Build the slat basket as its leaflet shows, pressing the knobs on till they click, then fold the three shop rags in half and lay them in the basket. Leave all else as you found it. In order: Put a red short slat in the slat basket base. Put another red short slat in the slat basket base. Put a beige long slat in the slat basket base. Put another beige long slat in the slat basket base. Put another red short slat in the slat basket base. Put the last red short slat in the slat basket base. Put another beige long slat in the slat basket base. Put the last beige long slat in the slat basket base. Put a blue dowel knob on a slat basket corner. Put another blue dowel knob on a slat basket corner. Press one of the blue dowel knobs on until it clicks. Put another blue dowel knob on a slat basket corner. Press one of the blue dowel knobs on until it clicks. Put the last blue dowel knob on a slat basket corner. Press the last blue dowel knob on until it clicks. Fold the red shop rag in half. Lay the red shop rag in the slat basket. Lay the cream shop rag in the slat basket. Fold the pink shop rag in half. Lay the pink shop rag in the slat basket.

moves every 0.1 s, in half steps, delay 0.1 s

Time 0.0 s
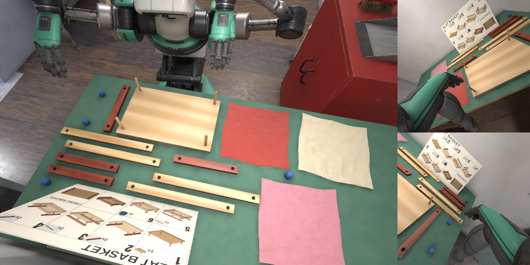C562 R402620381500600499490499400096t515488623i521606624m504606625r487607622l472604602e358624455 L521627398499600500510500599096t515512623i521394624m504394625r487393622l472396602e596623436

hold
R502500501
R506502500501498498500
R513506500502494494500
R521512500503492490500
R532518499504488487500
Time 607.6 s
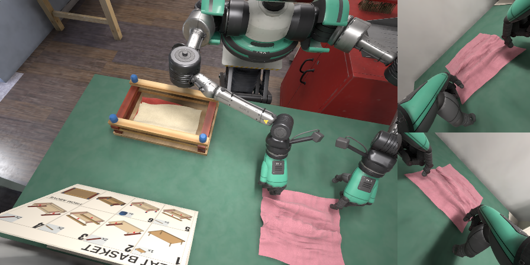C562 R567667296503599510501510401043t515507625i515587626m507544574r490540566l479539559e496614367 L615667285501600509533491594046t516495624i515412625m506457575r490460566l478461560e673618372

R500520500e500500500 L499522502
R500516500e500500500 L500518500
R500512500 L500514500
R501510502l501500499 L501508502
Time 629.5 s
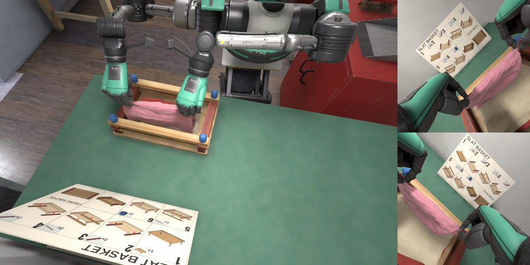C562 R450638353501600500494500400000t516539623i517554624m507545563r490543556l478542551e443621455 L497639344500600499540501592000t515460624i517447625m507455563r489457556l478458551e593590367

hold
hold
hold
hold
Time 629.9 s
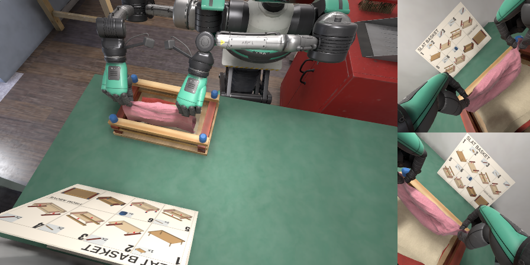C562 R450638353501600500494500400000t516539623i517554624m507545563r490543556l478542551e443621455 L497639344500600499540501592000t515460624i517447625m507455563r489457556l478458551e593590367

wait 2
R501502502 L502502501
R501504502 L502504501
R501508504e499508502 L501508502
R501510504 L501510504e504510495
R501510509 L502512507e501520490
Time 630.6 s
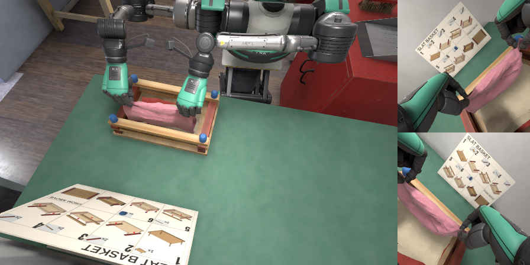C562 R450639353501600500494500400000t516539623i517554624m507545563r490543556l478542551e444622456 L497640344500600499540501592000t515460624i517447625m507455563r489457556l478458551e594590367

R503512511 L503512509e501520490
R504512514 L503512511
R504514514 L503514511
R504512514 L503512511
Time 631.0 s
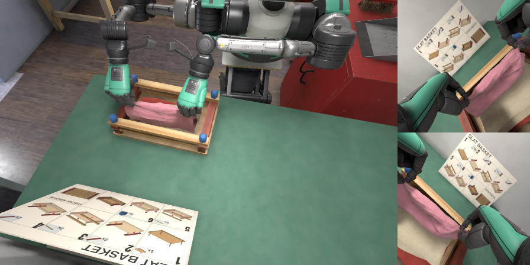C562 R451642355501600500494500400000t516539623i517554624m507545563r490543556l478542551e444622458 L498643346500600499540501592000t515460624i517447625m507455563r489457556l478458551e594594365

R504512514 L503512511
R504512516501500498500 L504514514
R504512516 L504512514
R504512516 L504512514
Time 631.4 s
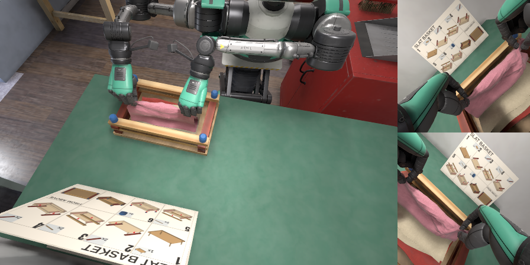C562 R451644358501600500494500400000t516539623i517554624m507545563r490543556l478542551e446624462 L498646348500600499540501592000t515460624i517447625m507455563r489457556l478458551e594594365

R504514516 L504512514
R504514514e507512512 L504514514
R504512514 L504514516
R504512516 L504512514e502520492
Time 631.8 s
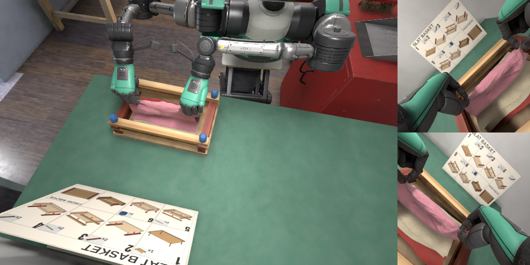C562 R452647361502600500494500400000t516539623i517554624m507545563r490543556l478542551e447625466 L499649351500600499540501592000t515460624i517447625m507455563r489457556l478458551e594595364

R504512516 L504510514e504516493
R505514516 L505512516e504512495
R504514514 L504514514
R503508511 L501508511
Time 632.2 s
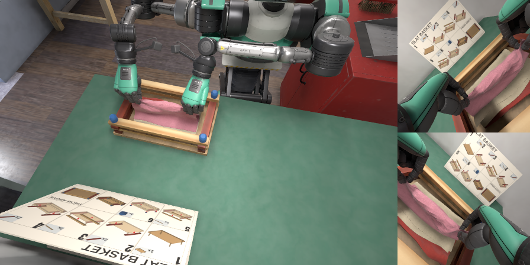C562 R453650365502600500494500400000t516539623i517554624m507545563r490543556l478542551e449627469 L500652354500600499540501592000t515460624i517447625m507455563r489457556l478458551e595598363

R501506509 L502508507
R501502504
hold
hold
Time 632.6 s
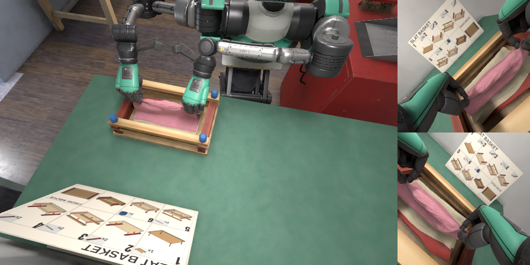C562 R453652366502600500494500400000t516539623i517554624m507545563r490543556l478542551e450627471 L500653355500600499540501592000t515460624i517447625m507455563r489457556l478458551e595599363

hold
R501500502 L501500502
R502502507 L501502504
R503506509502500499500 L501506509502500501500
R504508514504500499500 L502508513504500499500
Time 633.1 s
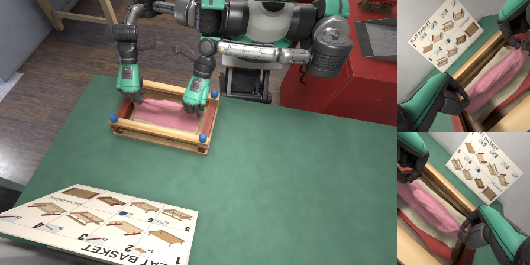C562 R453652367502600501494501400000t516539623i517554624m507545563r490543556l478542551e450627472 L500653356500600499540501592000t515460624i517447625m507455563r489457556l478458551e595599363

R504510514504500499500 L504510514506500500500
R504508516504500499500 L505510512504500499500
R504508516504498499500 L505508512504500499500
R504508514504498499500 L503508511505500497500
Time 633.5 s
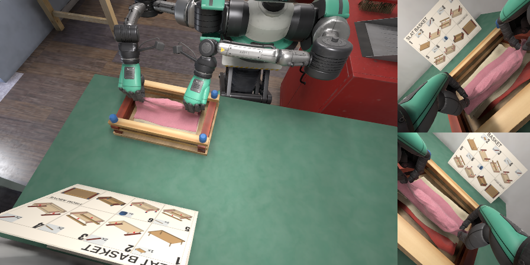C562 R454654370502600504494504400000t516538623i517554624m507545563r490543556l478542551e451627473 L501656359501600502540498592000t515460624i517447625m507455563r489457556l478458551e595600362

R504510514507500498500 L503508511505500497500
R502510513 L503508511505500497500
R502508513504500499500 L503506511506500500500
R504506514504500499500e504506501 L503506511504500499500
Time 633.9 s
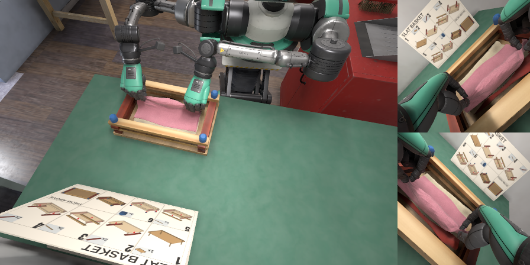C562 R454657373503600507494508400000t516538623i517554624m507545563r490543556l478542551e452627475 L501657361502600506540493592000t515460624i517447625m507455563r489457556l478458551e595601362

R503504509504500499500 L503506509504500499500
R503504505 L502504507
R501500502502500499500
hold
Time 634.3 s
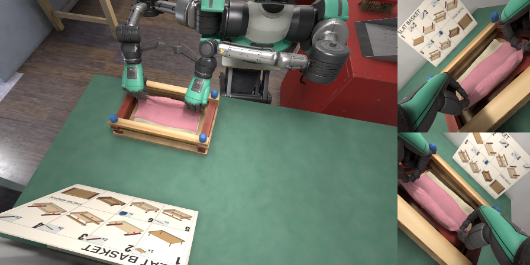C562 R455658375504599510495510401000t516538623i517554624m507545563r490543556l478542551e453628476 L502658363502600509540491591000t515460624i517447625m507455563r489457556l478458551e595603362

R499498502500500500500
hold
Ri504476488
Rt501519493i503482492m500500502r500499502l500499501 Lt502481492i503518491m500500502r500501502l500501501
Rt500506498i501495498m500499504r500498506l501498505 Lt501494498i501505498m500502504r500501504l501502505
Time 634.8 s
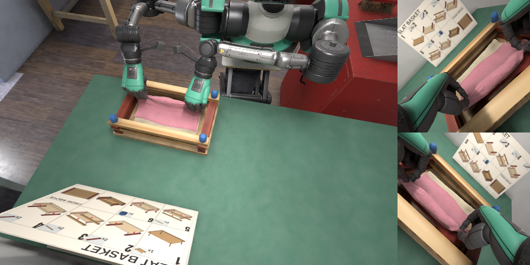C562 R455658375504599510495511401000t516538623i517554624m507545563r490543556l478542551e453628476 L502658363502600509540491591000t515460624i517447625m507455563r489457556l478458551e595603362

Rt499497501i499505501m500499509 Lt500505500i499494500m500500508r501503507l501501506
Rt499495501i499506501m500499506 Lt499506501i497493501m500500506r500502508l501501507
R501500498i498506501r500500502l500500502 Lt500506501i498493501m499500506r500501505
Rt499496500i499504500m499500502r500500502 Lt500505501i499495501m499500502r500500502
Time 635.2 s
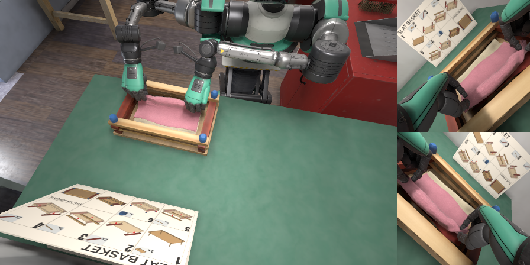C562 R455658375504599510495511401001t515535624i516558625m507544571r490541562l479540556e453628476 L502658363502600509540491591001t515464624i516442625m507456571r490460564l479460558e595603362

Rt500497500i500503500l500500502 Lm500500502r500500501
R500498500i500502500m500500502r500500502 L500498500t500502500m500500502r500500501
Rm500500502r500500502l500500502
Rm500500502r500500502
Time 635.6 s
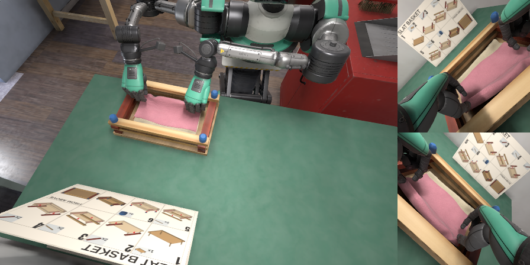C562 R455657375504599510494511401006t515532624i516561625m506544573r490541564l478540558e452628475 L502658363502600509540491591006t515468625i516438626m506456574r490460566l479460559e595603362

hold
Rt500497500i499503500l501499501 Lt500501500i500498500
Lt500503500i500497500
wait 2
Ri500501500
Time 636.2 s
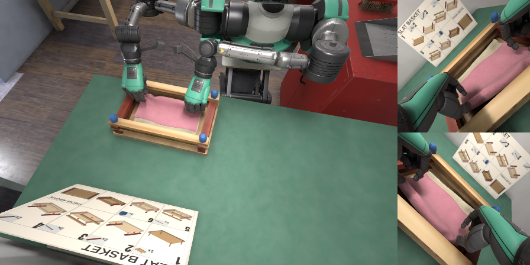C562 R455657375504599510495511401010t515529624i515564625m506544574r490541566l479539560e452628475 L502658363502600509540491591010t515471625i516436626m506456575r490460566l479460559e595603362

hold
Rt500499500i500501500
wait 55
R500496500 L500494500
R500492500 L500492500e501492502
R500486500e497500497 L502486501e501488502
R500482500 L501482502e501490502
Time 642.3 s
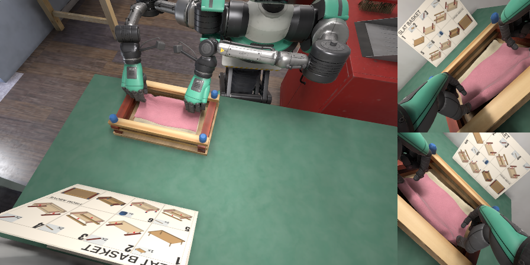C562 R455657375504599510495511401011t515528624i515565625m506544574r490541566l479539560e452627475 L502657363502600509540491591011t515471625i516436626m506456575r490460566l479460559e595602362

R502480501 L500480500e501490502
R500476500 L498476499e501490502
R500476500 L500476500e501490502
R500476500i500501500 L502476501t500501500i499498500
